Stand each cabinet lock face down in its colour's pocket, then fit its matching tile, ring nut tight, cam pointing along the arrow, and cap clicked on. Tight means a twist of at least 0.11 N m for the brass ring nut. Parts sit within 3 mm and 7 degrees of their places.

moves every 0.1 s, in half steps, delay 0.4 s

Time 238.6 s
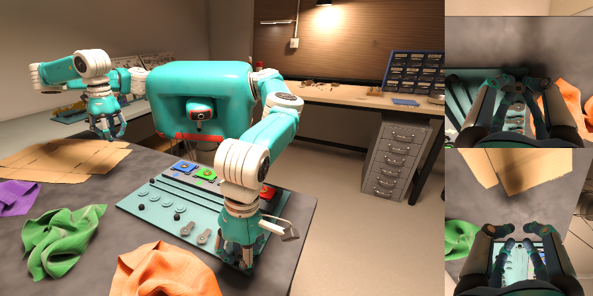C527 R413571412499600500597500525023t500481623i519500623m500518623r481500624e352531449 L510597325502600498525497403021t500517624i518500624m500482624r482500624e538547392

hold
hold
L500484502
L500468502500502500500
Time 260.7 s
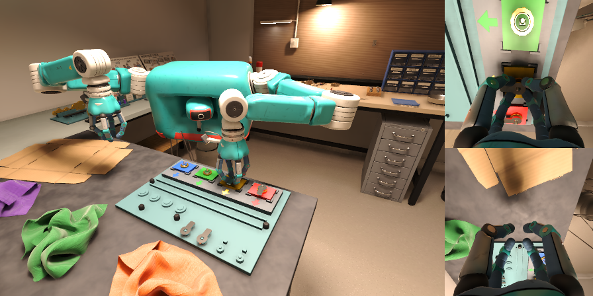C527 R413571412499600500597500525023t500481623i519500623m500518623r481500624e352531449 L508593385502600497470503595019t500515622i516500623m500483623r484500622e577549400

L500498502
Lt500502500i502500500
Lt500501500m500499500
hold
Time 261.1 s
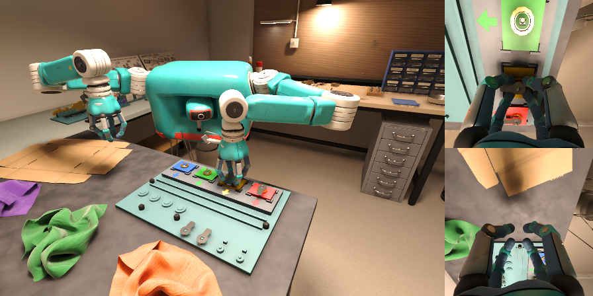C527 R413571412499600500597500525023t500481623i519500623m500518623r481500624e352531449 L508594385502600497470503595023t500518623i519500623m500481623r482500623e577549400

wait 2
Lr499500500
Lt500501500
hold
Lr499500500
Lt500501500m500499500r499500500
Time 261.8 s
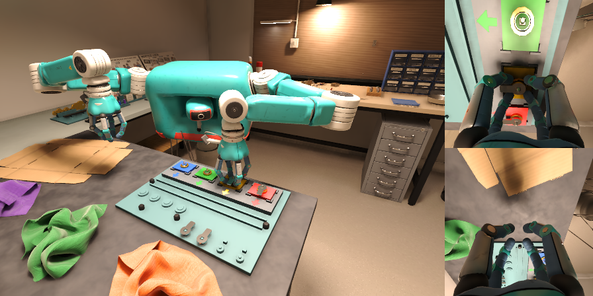C527 R413571412499600500597500525023t500481623i519500623m500518623r481500624e352531449 L508594385502600497470503595029t500521623i522500623m500478623r479500623e577549400

L502494502i499500500m500501500r501500500
L502482502r500500501
L500468500500498500500m500501500
L498466498500494500500t500499501
L497472495500486500500
L493484484500466500500r500500499
L487492471500444500500
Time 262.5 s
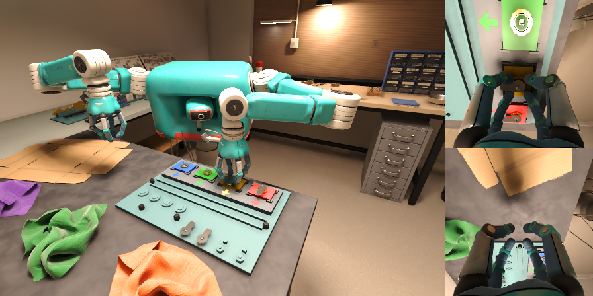C527 R413571412499600500597500525023t500481623i519500623m500518623r481500624e352531449 L508592385502600497470503595029t500522623i521500623m500479623r479500623e577548400

L482496458500422500500
L477496449500404500500
L476498446500396500500
L476498446498396500500
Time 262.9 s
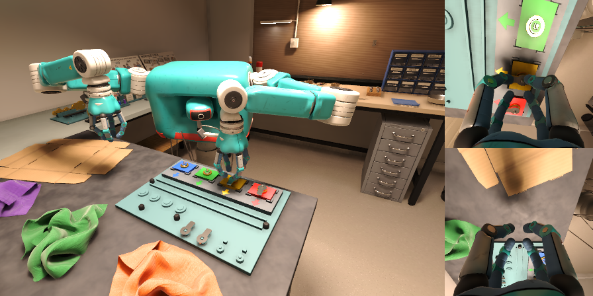C527 R413570412499600500597500525023t500481623i519500623m500518623r481500624e352531449 L507587382502600498452503588028t500521624i521500623m500479623r479500623e575546399

L478498447498396500500
L478496445500396502500
L476496444500396502500
L476498446500396500500
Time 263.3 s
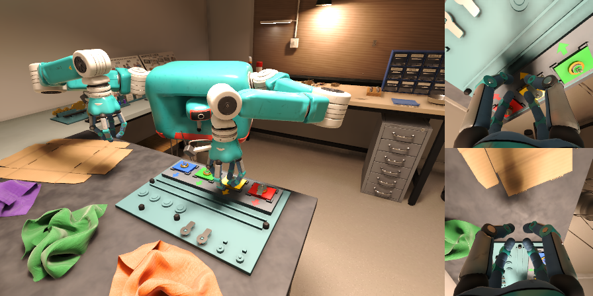C527 R413571412499600500597500525023t500481623i519500623m500518623r481500624e352531449 L502587371502600498406503534028t500521624i521500623m500479623r479500623e568546396

L476498446498396500500
L478498447498396500500
L478496447500396500500
L478498447500398500500
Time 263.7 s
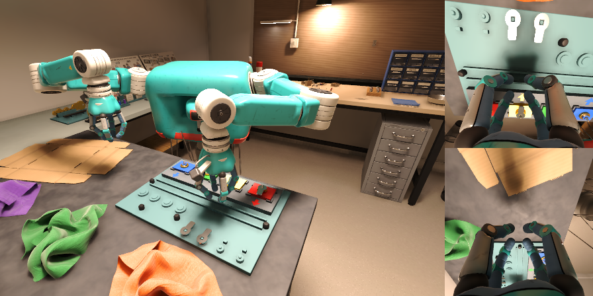C527 R413571412499600500597501525023t500481623i519500623m500518623r481500624e352531449 L497587358501600499410501457028t500521624i521500623m500479623r479500623e560545394

L479506453500408500500
L483514462500422500500
L487522471498444500500
L492530480498462500500
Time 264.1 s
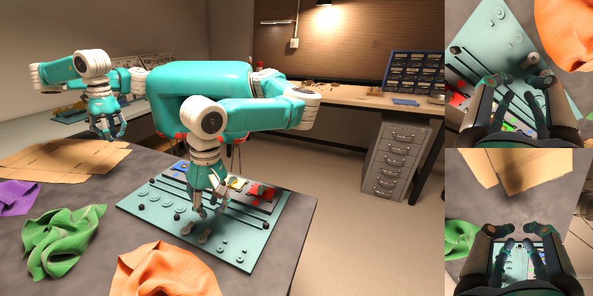C527 R413571412499600500597501525023t500481623i519500623m500518623r481500624e352531449 L492586346501600498467499406028t500521624i521500623m500479623r479500623e548544392

L498526491500478500500
L501514496500490500500
L500504500
hold
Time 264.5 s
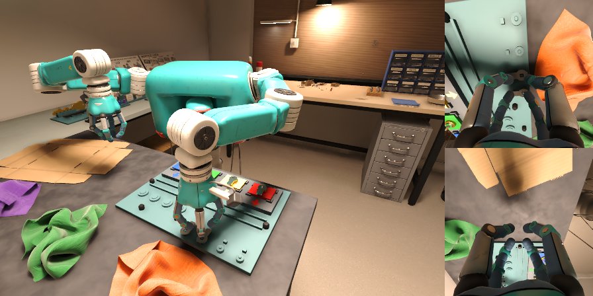C527 R413571412499600500597500525023t500481623i519500623m500518623r481500624e352531449 L489590338501600498518498402028t500521624i521500623m500479623r479500623e537545392

hold
hold
hold
L504498499
